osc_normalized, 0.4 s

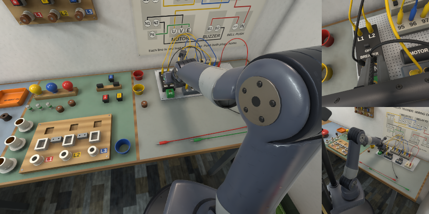R 532 310 70, 56 35 -76, 53 -85 0, 10. Base. Head 20 52. Camera 11 179 545, 58 21 -79, 34 -94 0

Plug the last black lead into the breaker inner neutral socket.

[-0.003, -0.008, -0.125, 0.000, 0.000, 0.000, 1.00, 0.000, 0.000, 0.000, 0.000, 0.000]
